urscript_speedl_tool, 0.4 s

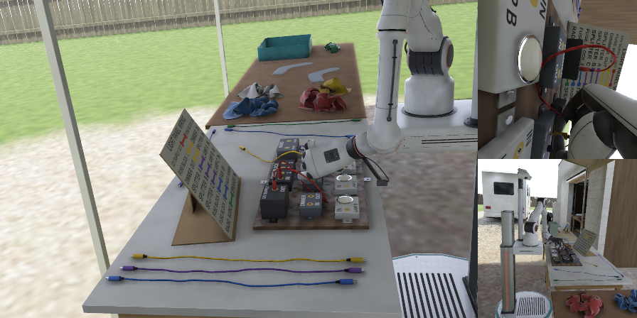R 157 636 1447, -21 54 81, -97 0 -25, 0, tips 20 53 154, 26 78 158, 9 64 89, -14 61 80, -31 59 72. Base. Camera 687, -4 36 93, 99 11 0

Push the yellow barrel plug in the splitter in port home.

speedl(in_tool([-0.005, 0.006, -0.008, 0.00, 0.00, 0.00]), a=5)
rq_move(255)
set_thumb([0.000, 0.000, 0.000])
set_index([0.000, 0.000, 0.000])
set_middle([0.000, 0.000, 0.000])
set_ring([0.000, 0.000, 0.000])
set_little([0.000, 0.000, 0.000])
set_base([0.000, 0.000, 0.000])
